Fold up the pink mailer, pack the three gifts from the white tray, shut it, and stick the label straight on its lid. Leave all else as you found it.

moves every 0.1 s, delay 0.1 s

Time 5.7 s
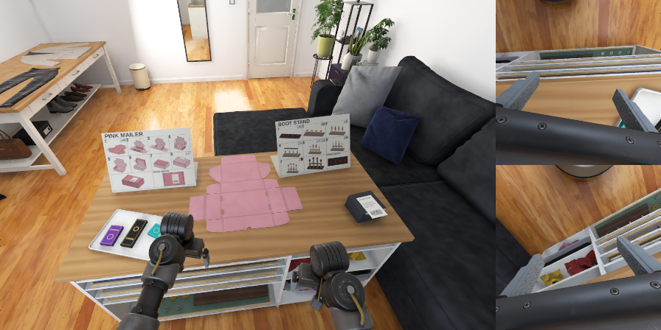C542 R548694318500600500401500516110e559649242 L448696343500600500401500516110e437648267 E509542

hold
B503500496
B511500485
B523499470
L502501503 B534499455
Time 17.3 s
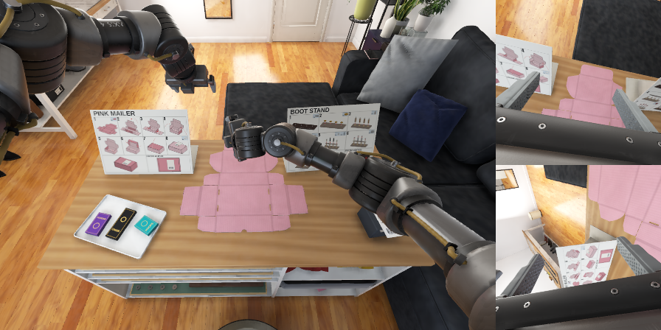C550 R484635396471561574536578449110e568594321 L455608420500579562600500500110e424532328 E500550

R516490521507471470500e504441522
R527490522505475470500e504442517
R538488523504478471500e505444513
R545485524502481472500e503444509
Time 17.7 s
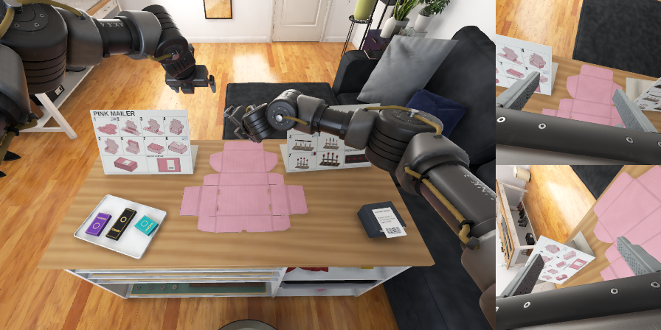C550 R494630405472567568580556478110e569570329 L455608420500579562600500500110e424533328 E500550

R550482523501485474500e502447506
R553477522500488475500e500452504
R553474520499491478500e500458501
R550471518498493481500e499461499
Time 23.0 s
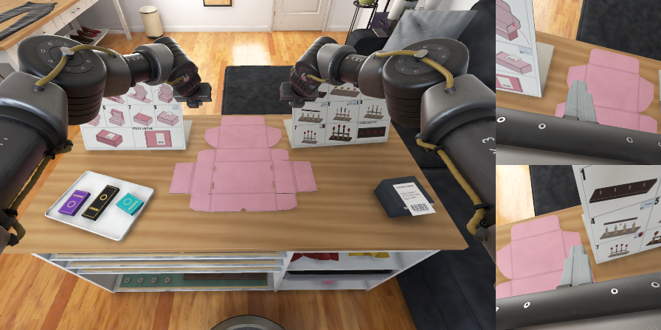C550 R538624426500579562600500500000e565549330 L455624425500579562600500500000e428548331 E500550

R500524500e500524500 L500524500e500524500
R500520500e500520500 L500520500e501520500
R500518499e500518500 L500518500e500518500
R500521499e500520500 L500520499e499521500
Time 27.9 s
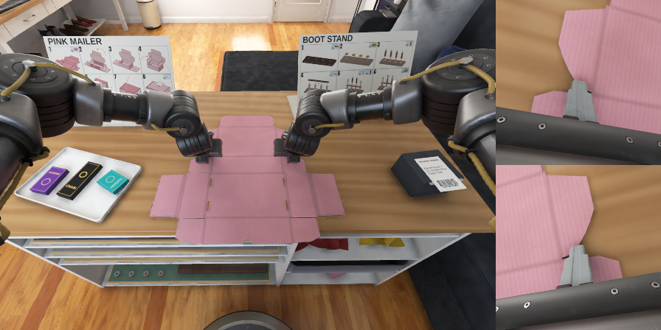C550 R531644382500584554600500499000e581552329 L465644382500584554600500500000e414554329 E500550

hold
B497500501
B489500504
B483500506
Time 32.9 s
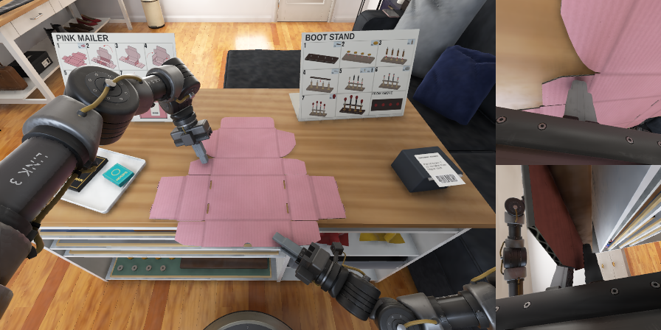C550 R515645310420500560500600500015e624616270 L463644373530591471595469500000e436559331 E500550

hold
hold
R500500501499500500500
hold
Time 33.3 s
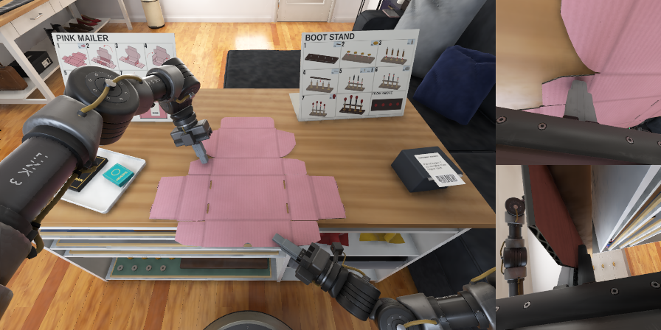C550 R515646310420500560500600500003e624616270 L463644373530591471595469500000e436559331 E500550

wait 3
R500501501
hold
hold
R499485504488500500500
R499468506476500500500
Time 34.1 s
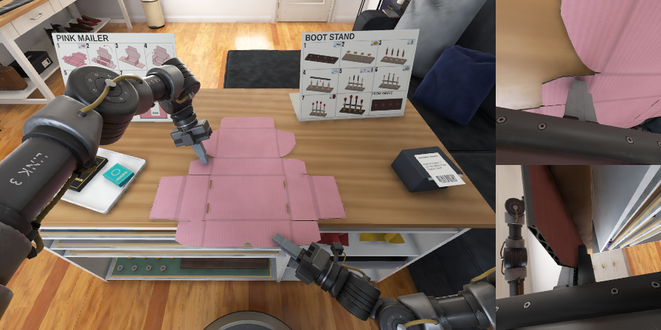C550 R515645310420501560500600498003e624616270 L463644373530591471595469500000e436559331 E500550

R499458510471500500500e518461527
R498458513470500500500e514455535
R497459517471500500500
R496461519473500500500e509441541
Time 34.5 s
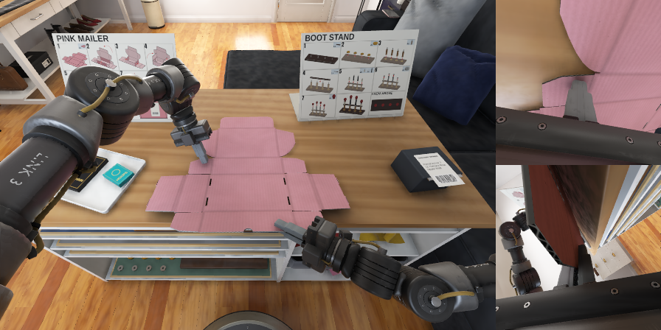C550 R515627314420529553501589454003e632597283 L463644374529591472595469500000e436559331 E500550

R496464523475500500500e505436539
R496466526477500500500e500436535
R497469530477500500500e495434532
R496470534475500500500
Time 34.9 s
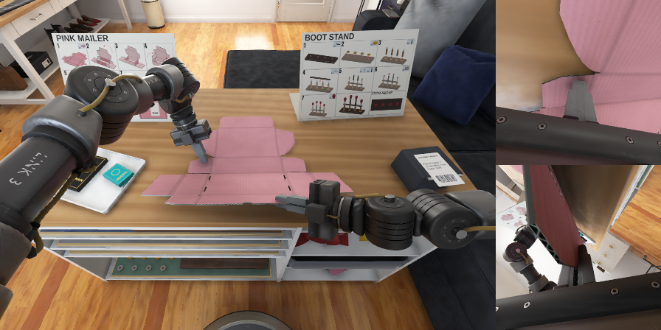C550 R515613322420545541501568427003e634570296 L463644374529591472595469500000e436559331 E500550

R496471537474500499500
R496474539474500499500
R496478542473500499500
R496482544473500499500
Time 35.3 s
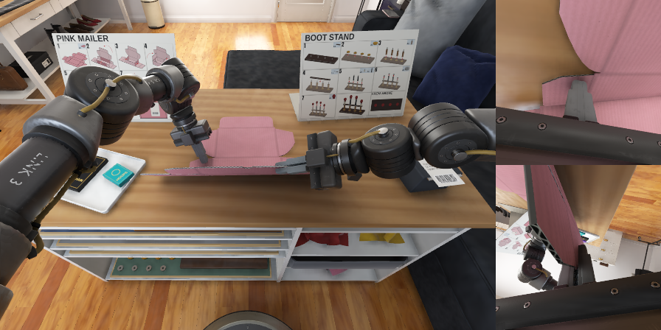C550 R515602335421556524502541409003e630552303 L463644374529591472595469500000e436560331 E500550

R496486545474500499500
R495490545474501499500
R495495545475501499500e463491526
R495499545479501499500e459494526
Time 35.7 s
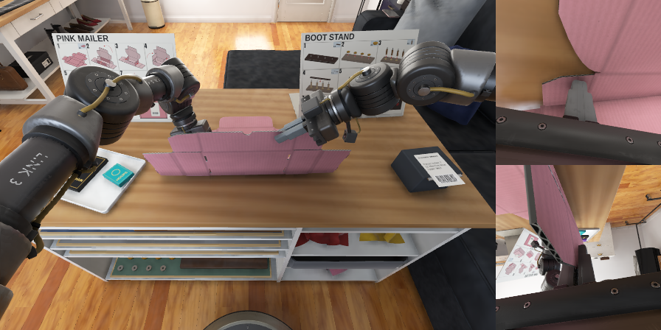C550 R515596353421561502502505400003e621543310 L463644374529591472595469500000e436559331 E500550

R495502543483501499500e460497524
R495505540487501499500
R496505520494501499500
R496503487504501499500
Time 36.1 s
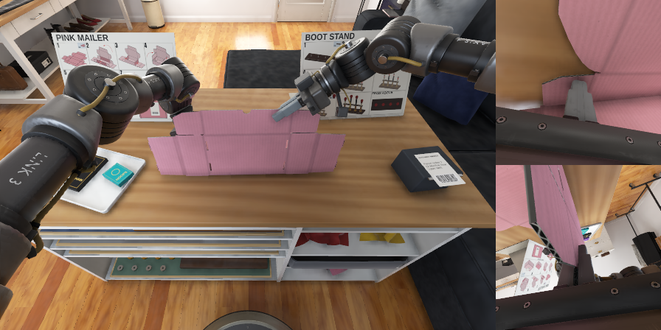C550 R514595369421560488502483402003e605541320 L463644373529591471595469500000e436559331 E500550

R497502461511500500500
R498505451513499500500
R498509450513499499500
R498515452512498499500e527506482
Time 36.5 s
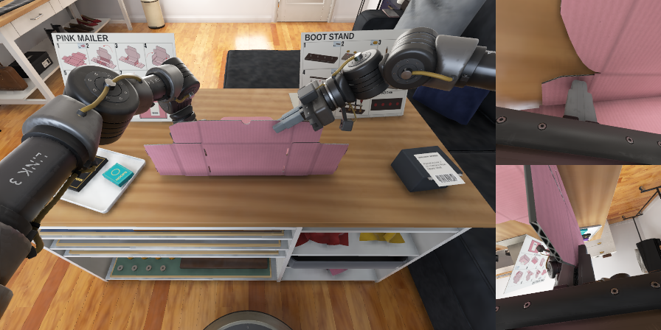C550 R514595355421561499500499400003e615542315 L463644373529591472595469500000e436559331 E500550

R499521453511498499500e520508485
R499526455510498499500
R499530461508498499500 L495499499499500498500
R499532470505498499500 L484487501500499497500
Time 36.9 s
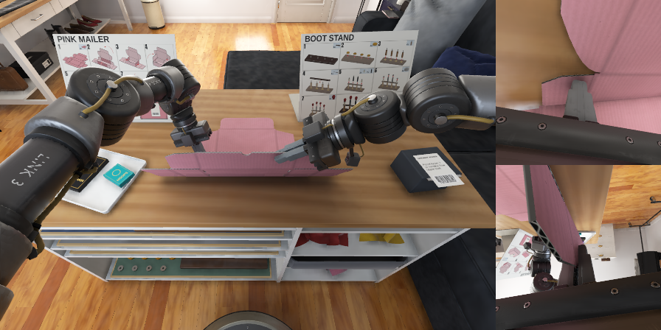C550 R514603335421560511500518402003e626548306 L462644373530591471595469499000e435560331 E500550

R499534481503499499500 L471480503503497492500
R499534488503500499500 L465478506508495485500
R499535495503501499500 L464482507511494480500
R499535501503501499500e498522501 L465483509512493478500
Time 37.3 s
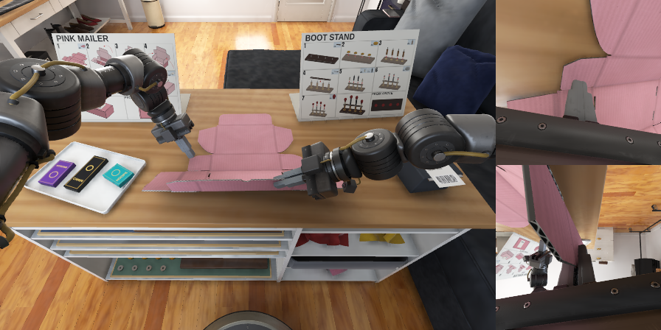C550 R514616329421559514501524403003e628559304 L450636375547586482588452501000e407556327 E500550

R501536507503501499500e496520502 L473487508509494482500
R501535509503501499500 L486494505505496491500
R501531507502501499500
R501526504502500499500
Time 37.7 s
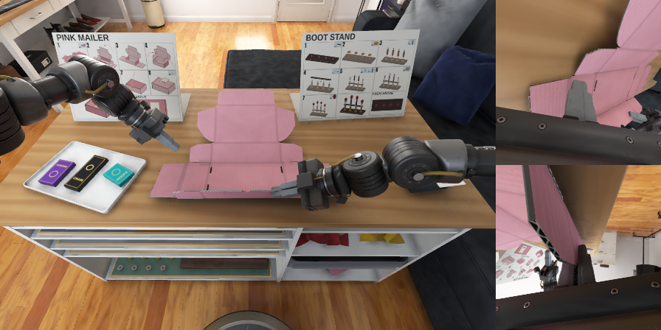C550 R514630332421558518500530404003e627567304 L443633377561579493579438501000e391558321 E500550

R501518501
R500509500500501499500
hold
R500503500
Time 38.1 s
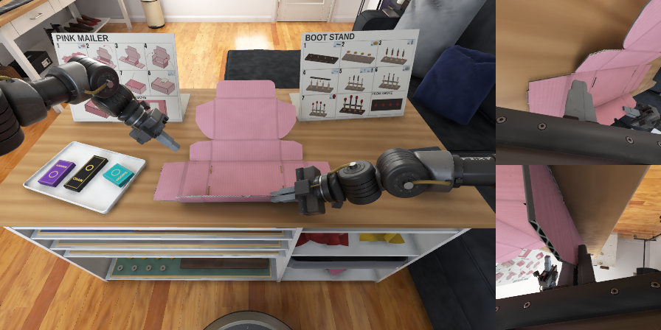C550 R514634333421558519500532405003e626571304 L443633377561579492579439501000e391559321 E500550

hold
L501503503500500499500
L503515517503498494500
L507527531505496490500
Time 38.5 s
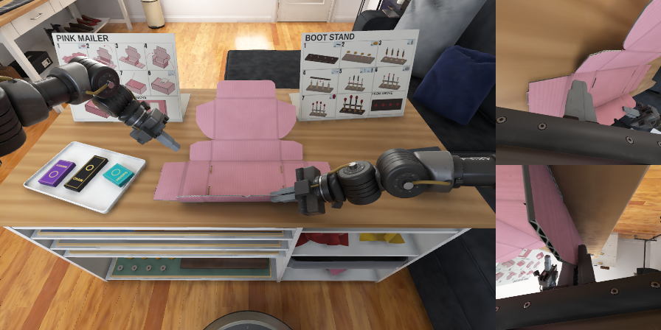C550 R514634333421558519500532405003e626571304 L443633378563578493578437501000e391559321 E500550

L516527527504496491500
L526516514503498495500
L526502499
L522491488
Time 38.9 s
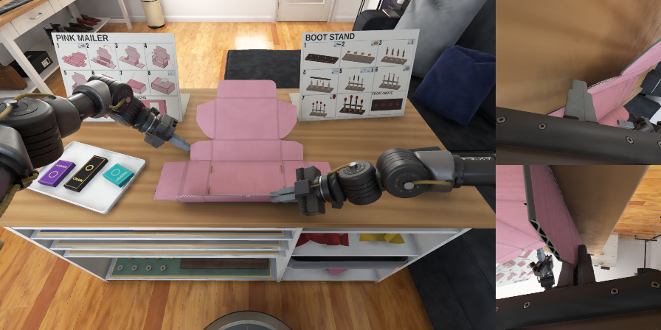C550 R514634333421558520499531405003e626570304 L449642387570571500571430501000e401568324 E500550

L521483479
L521481475
L526484477
L532488483
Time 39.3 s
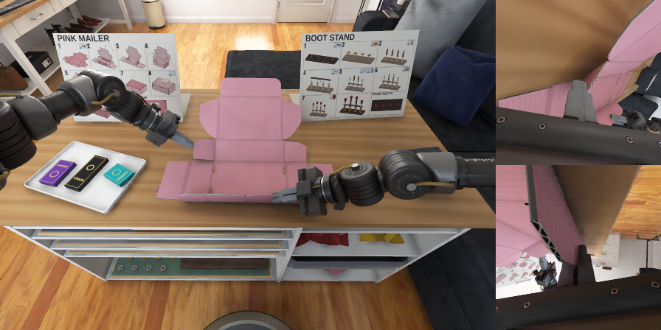C550 R515634333421558520499531405003e626571304 L458633379570571500571430500000e389567320 E500550

L530490497
L531495503500500499500
L530502507
L525504508
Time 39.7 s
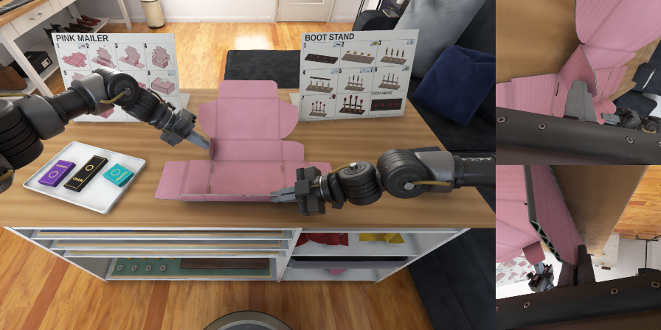C550 R514634333421558520499532405003e626571304 L470631378571571500571429501000e394567322 E500550

L503489500
L481472487500500500500
L471469472500500501500
L476479460500500503500
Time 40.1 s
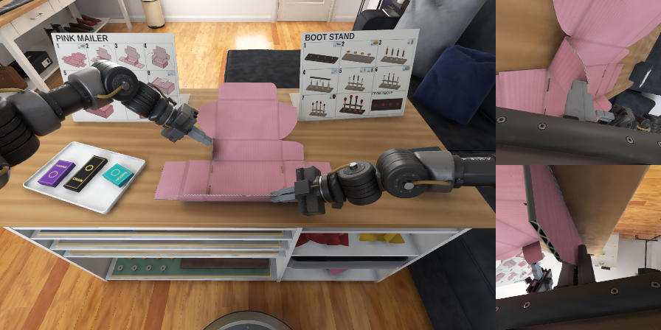C550 R514634333421558520499532405003e626571304 L466623373570571500571430501000e387564318 E500550

L483490451500500505500
L488498446499501505500
L490502445499501505500
L490502444499501505500e471497475
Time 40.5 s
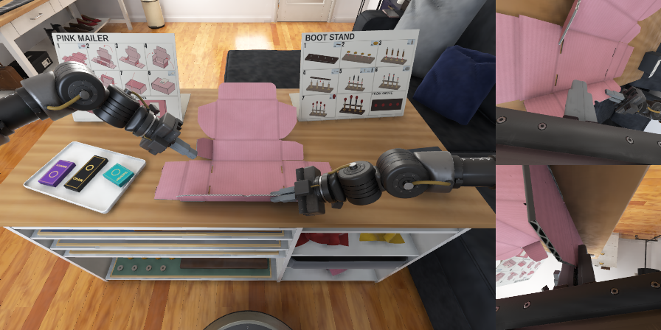C550 R514634333421558520499532405003e626571304 L460620352565576500576435500000e372564308 E500550

L491501444499500506500
L492504446499500506500
L494514454500501505500
L496526466499501503500
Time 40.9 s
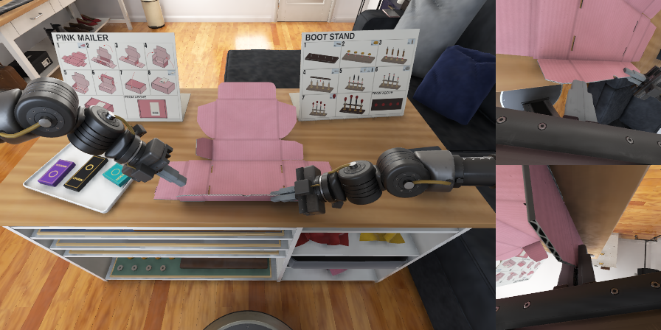C550 R514634333421558520500532405003e626570304 L457621333559581501581441501000e364563301 E500550

L500536485
L503539502
L502524519500500500500
L499505530
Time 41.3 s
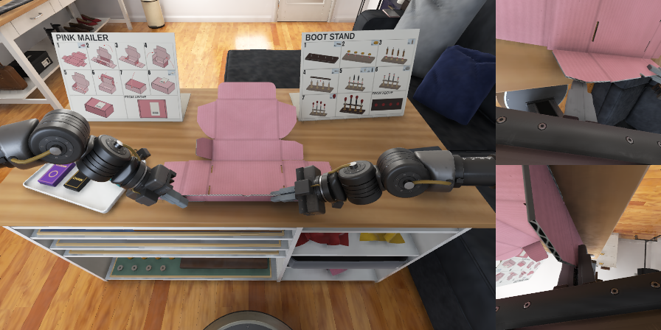C550 R514634333421558520500532405003e626570304 L457635328558581499581442501000e363570299 E500550

L504493535
L513491533
L523492527
L530493520e526494523
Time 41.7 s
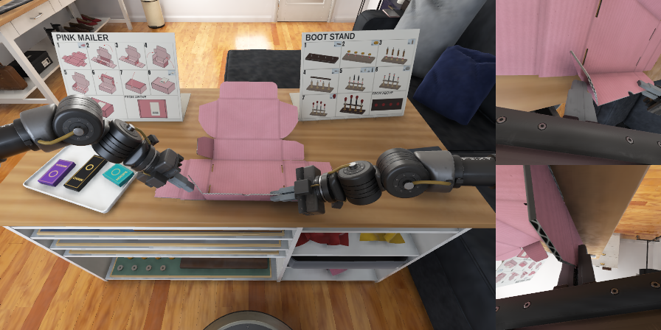C550 R514634333422558521498532405003e626570304 L461633341558581499581442501000e369570305 E500550

L533497509
L531499501
L520501498
hold
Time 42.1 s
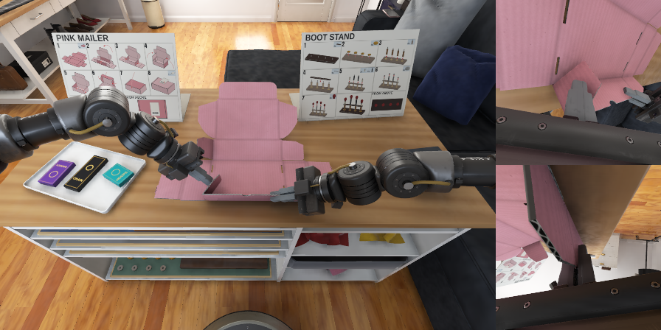C550 R514634333421558520499532405003e626571304 L473632344558582499582442500000e379569313 E500550

L501501499
hold
hold
hold
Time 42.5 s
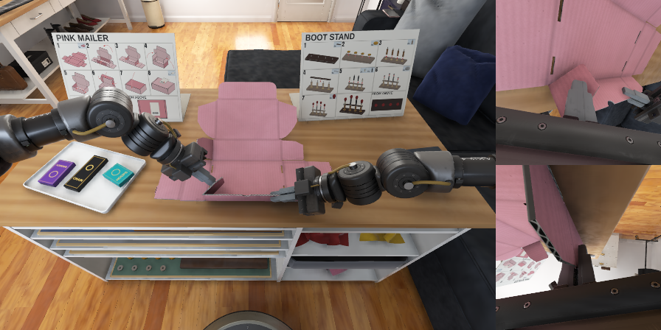C550 R514634333421558520499532405003e626571304 L474632344558582500582442501000e381570314 E500550

L490489499
L479477497
L473470496
L474474493502501500500
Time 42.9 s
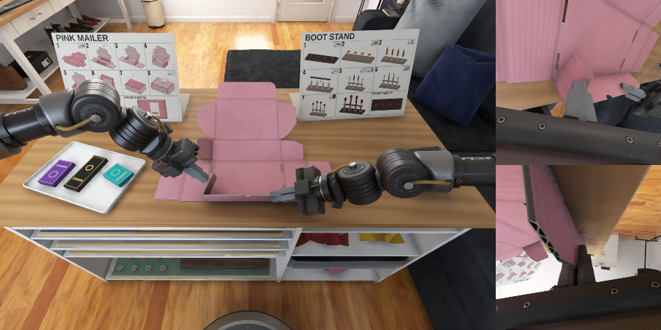C550 R514634333421558520500532405003e626570304 L468626343558582500582442501000e377567312 E500550

L469487485509504500500
L464502477518507500500
L461510472524509500500
R499501500 L462513473526510501500
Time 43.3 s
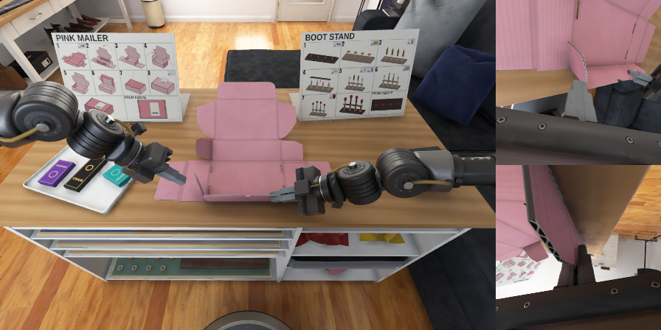C550 R514634333421558520500532405003e626570304 L455622336558581511581444485000e364563300 E500550

R500496502494500500500 L466519479528510505500
R500489505490500500500 L472526487531510508500
R500484507488500500500 L477531493533510510500
R499484507488500500500 L481532497532510511500
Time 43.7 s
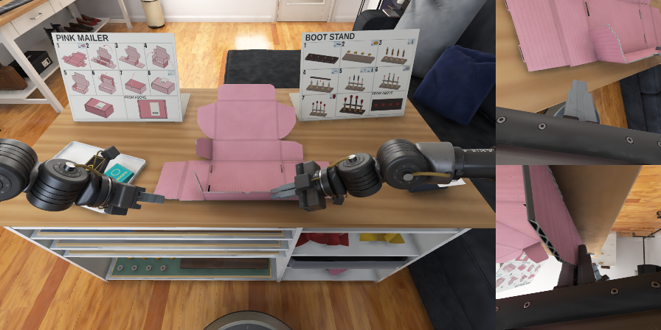C550 R514631334421560514500523403003e625568305 L441631328555575536580464452000e349568278 E500550

R499484506488500500500 L486529503529508512500
R500485506489500500500e494483507 L491525510525506510500e499520482
R500491504493500500500 L501516518515504506500
R500497502 L509507524
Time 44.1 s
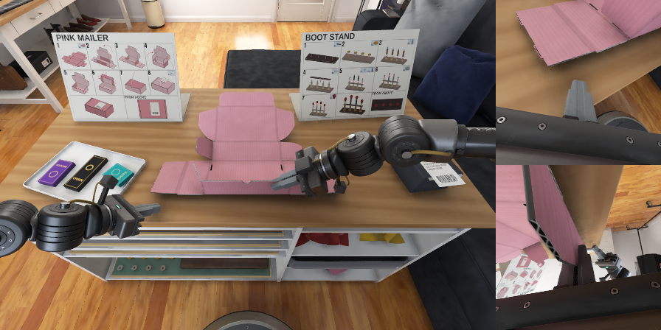C550 R514624337421562505500507400003e623560309 L437642331549565558577499436000e346578266 E500550

L515501527
R501502500500500500500 L515500525
R500507497504500500500 L510500516
R500513494509500500500 L505499506
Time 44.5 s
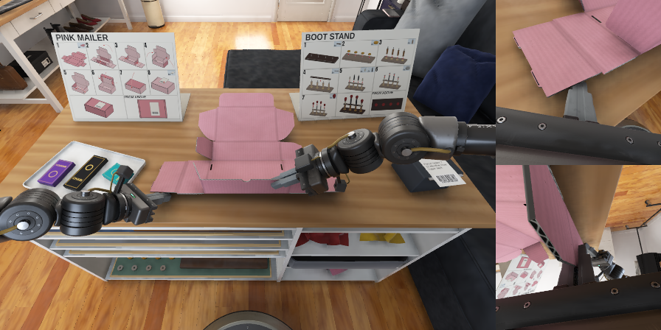C550 R514625336421561507499510400003e623561308 L442643340550565558577499436000e350581274 E500550

R500516491511499500500 L507493501
R501517492510499500500 L513486501
R500517493509499500500 L520483501
R500516494508498500500 L524484501
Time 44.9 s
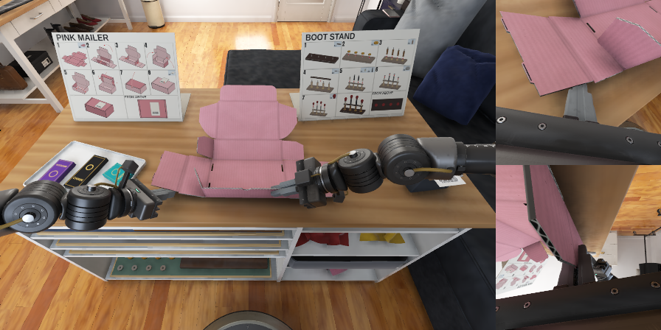C550 R514632334422560518498526404003e625568305 L446638341549565558577499436000e352581278 E500550

R499510495505498500500 L528485501
L530486501501500500500
L531489501
L531491501
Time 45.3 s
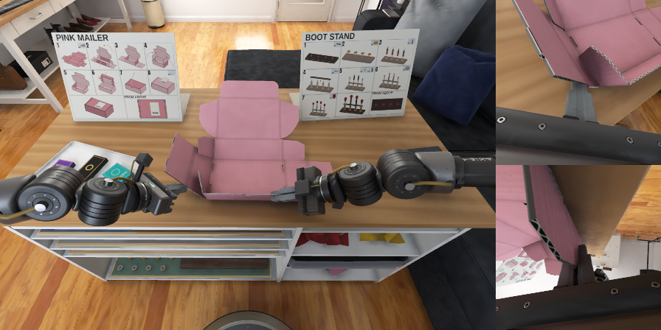C550 R515634333422558521498532405003e626570304 L458633341549564559577500436000e359582288 E500550

L529493501e522498529
L524495500499499500500e520496527
L504498497495496498500
L485502493490492495500
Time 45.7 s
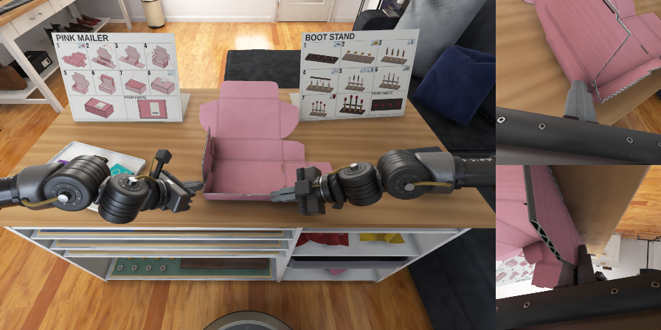C550 R514634333421558521498532405003e626571304 L465631340548565558578498438000e366581297 E500550

L481502492484487491500
L488499491479484489500
L494496492476481488500
L497496492474479487500
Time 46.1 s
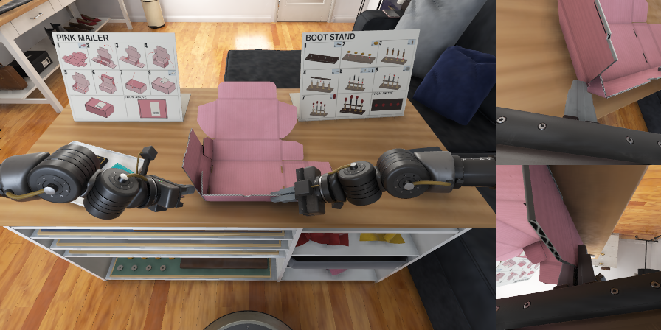C550 R514634333421558520499532405003e626570304 L460631338547572551586475456000e364576297 E500550

L497496492472477487500
L497495492472477487500
L497495492472477486500
L497496492473477486500
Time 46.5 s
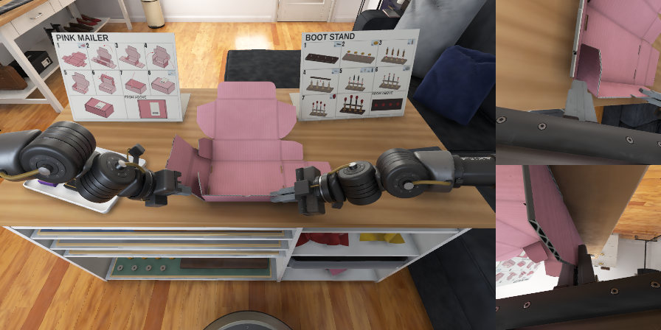C550 R514634333421558520500532405003e626570304 L459629334547580536586450499000e365568301 E500550

L498495492473477486500e494490495
L499493492474477487510
L502489493475474488500
L507485493478472490524
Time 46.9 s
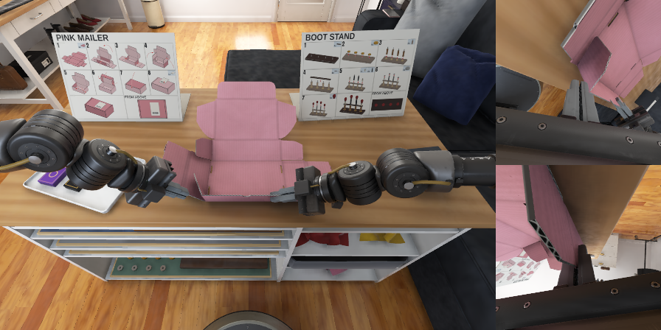C550 R514634333421558520500532405003e626570304 L458626331553582522567443547009e362564299 E500550

L514480495481470494500
L522479497484467497512
L534487499485467498500
L542499500486469498500
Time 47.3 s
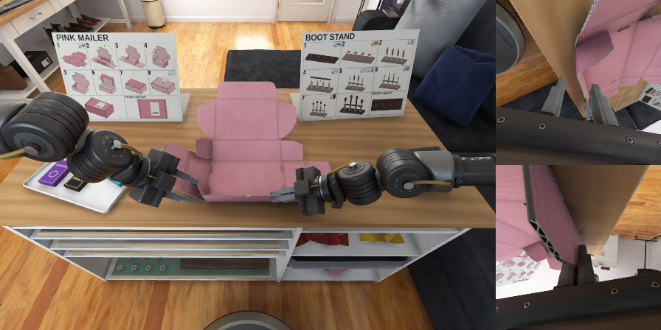C550 R514634333421558520500532405003e626570305 L467618329549583525528458586036e372557309 E500550

L544512502489475499500e562494542
L540521505492480499496e556505532
L532528508495488499500e541518519
L523532510498495499479e526526508
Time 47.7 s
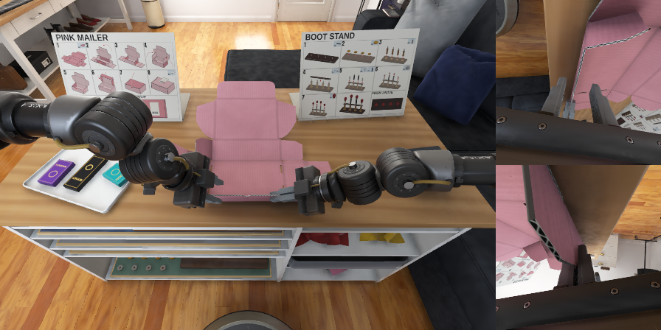C550 R514634332421558520500532405003e625570305 L483626330543586528501469595032e394559323 E500550

L516532510499499500500
L512527508500500500482
L507516505
hold
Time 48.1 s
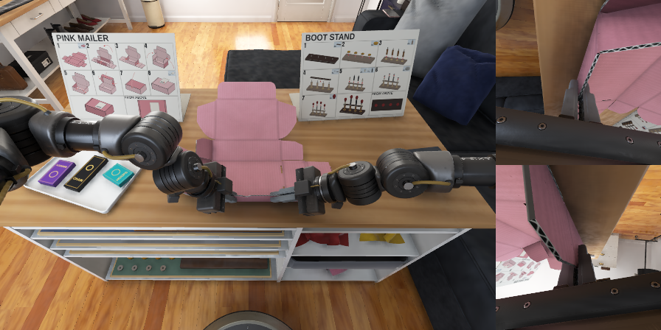C550 R514634333421559520500532405003e626570305 L489636334542586528500469595003e399568324 E500550

hold
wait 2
R500502500499499500527
hold
hold
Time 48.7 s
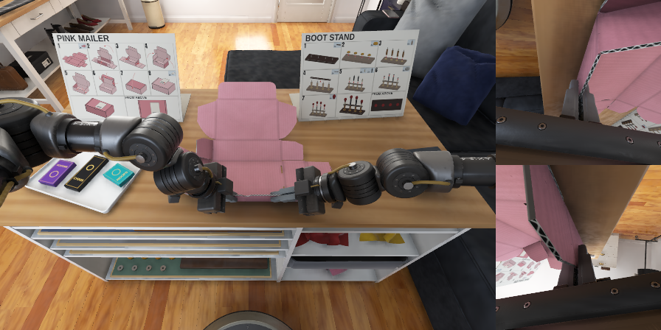C550 R514634333421559520500532405003e626570305 L489636334542586529500468595003e399568324 E500550

hold
R500500501499500500500
hold
R505496500500500500503 L500506501
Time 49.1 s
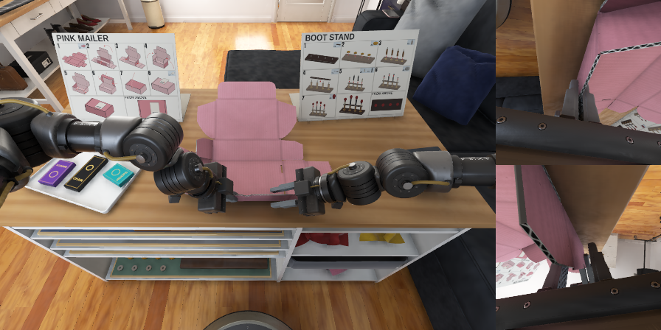C550 R514634333421559519500531405030e626570305 L489636334543586529500468595003e399568324 E500550

R515489498 L501507501
R524483495
R527481495
R529483504504494499493
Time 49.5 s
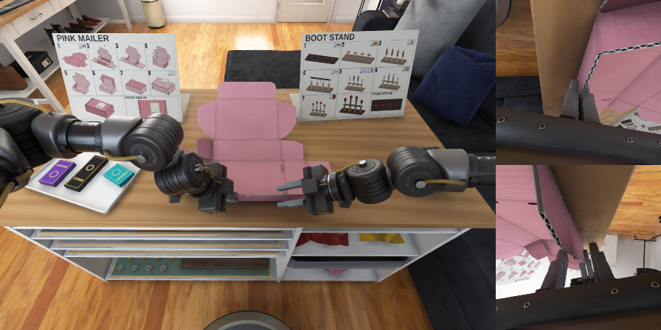C550 R520630331421559519500531405033e631567301 L489636334543586529500468595003e399568324 E500550

R533488520513485497500e514480487
R538491533520477495484e507478495
R539493537522474494500
R536494539522474493493
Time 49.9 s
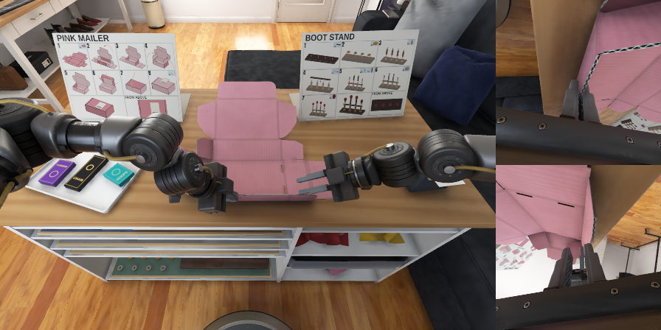C550 R533624337421559514518546413017e637559295 L489635334543586529500468595003e399568324 E500550

R531499541522475493500
R524504546521475492500
R517510549520476491500
R511514551519478491497
